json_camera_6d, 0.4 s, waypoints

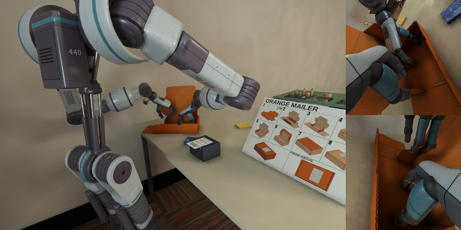R 100 83 1270, 9 95 31, -76 -14 63, 76, tips 22 8 153, 30 104 155, 6 105 154. L -51 6 1288, 7 78 62, -100 10 -1, 35, tips 21 -30 153, 30 -86 154, 6 -86 155. Base. Camera 481, -9 -95 -29
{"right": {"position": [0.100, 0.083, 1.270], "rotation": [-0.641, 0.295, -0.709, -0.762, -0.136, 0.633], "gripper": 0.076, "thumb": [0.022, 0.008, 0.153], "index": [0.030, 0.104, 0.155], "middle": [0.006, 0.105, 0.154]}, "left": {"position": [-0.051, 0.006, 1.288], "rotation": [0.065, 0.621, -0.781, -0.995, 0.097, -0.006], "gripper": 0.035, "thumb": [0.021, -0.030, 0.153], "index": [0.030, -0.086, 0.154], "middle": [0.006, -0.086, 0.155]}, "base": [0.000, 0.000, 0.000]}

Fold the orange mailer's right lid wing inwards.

{"right": {"position": [0.104, 0.104, 1.274], "rotation": [-0.639, 0.293, -0.711, -0.763, -0.128, 0.634], "gripper": 0.061, "thumb": [0.020, 0.015, 0.154], "index": [0.029, 0.107, 0.155], "middle": [0.006, 0.106, 0.154]}, "left": {"position": [-0.080, -0.004, 1.240], "rotation": [0.409, 0.499, -0.764, -0.912, 0.196, -0.360], "gripper": 0.051, "thumb": [0.021, -0.021, 0.153], "index": [0.030, -0.095, 0.154], "middle": [0.006, -0.095, 0.155]}, "base": [0.000, 0.000, 0.000]}
